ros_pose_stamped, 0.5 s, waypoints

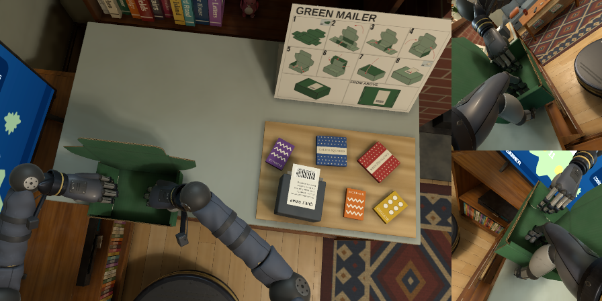R 506 50 179, 1 -5 -100, 3 100 -5, 69, tips 15 5 124, 21 88 125, 4 89 125, -12 89 122, -27 90 109. L 500 243 191, 0 -6 -100, -3 100 -6, 37, tips 16 -25 124, 21 -76 125, 4 -77 125, -13 -76 122, -28 -75 109. Base. Camera 431 -127 1214, 24 3 -97, 11 -99 0
right_pose: {position: {x: 0.5056, y: 0.0498, z: 0.1794}, orientation: {x: 0.017, y: 0.999, z: -0.027, w: 0.006}}
right_gripper: {position: 0.0687}
right_thumb: {thumb_x: 0.0150, thumb_y: 0.0049, thumb_z: 0.1245}
right_index: {index_x: 0.0208, index_y: 0.0883, index_z: 0.1253}
right_middle: {middle_x: 0.0039, middle_y: 0.0887, middle_z: 0.1252}
right_ring: {ring_x: -0.0123, ring_y: 0.0887, ring_z: 0.1217}
right_little: {little_x: -0.0272, little_y: 0.0897, little_z: 0.1090}
left_pose: {position: {x: 0.5000, y: 0.2425, z: 0.1906}, orientation: {x: 0.017, y: -0.999, z: 0.030, w: 0.002}}
left_gripper: {position: 0.0371}
left_thumb: {thumb_x: 0.0157, thumb_y: -0.0245, thumb_z: 0.1237}
left_index: {index_x: 0.0208, index_y: -0.0759, index_z: 0.1254}
left_middle: {middle_x: 0.0040, middle_y: -0.0774, middle_z: 0.1253}
left_ring: {ring_x: -0.0128, ring_y: -0.0765, ring_z: 0.1216}
left_little: {little_x: -0.0276, little_y: -0.0754, little_z: 0.1094}
base: {forward: 0.0000, left: 0.0000, turn_left: 0.000}

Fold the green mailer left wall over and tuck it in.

right_pose: {position: {x: 0.5050, y: 0.0469, z: 0.1668}, orientation: {x: 0.017, y: 0.999, z: -0.046, w: 0.000}}
right_gripper: {position: 0.0717}
right_thumb: {thumb_x: 0.0151, thumb_y: 0.0053, thumb_z: 0.1244}
right_index: {index_x: 0.0203, index_y: 0.0869, index_z: 0.1254}
right_middle: {middle_x: 0.0039, middle_y: 0.0959, middle_z: 0.1271}
right_ring: {ring_x: -0.0122, ring_y: 0.0881, ring_z: 0.1215}
right_little: {little_x: -0.0269, little_y: 0.0903, little_z: 0.1087}
left_pose: {position: {x: 0.5011, y: 0.2482, z: 0.1878}, orientation: {x: 0.018, y: -1.000, z: 0.004, w: 0.005}}
left_gripper: {position: 0.0256}
left_thumb: {thumb_x: 0.0158, thumb_y: -0.0297, thumb_z: 0.1228}
left_index: {index_x: 0.0207, index_y: -0.0694, index_z: 0.1244}
left_middle: {middle_x: 0.0040, middle_y: -0.0713, middle_z: 0.1244}
left_ring: {ring_x: -0.0128, ring_y: -0.0752, ring_z: 0.1216}
left_little: {little_x: -0.0277, little_y: -0.0703, little_z: 0.1094}
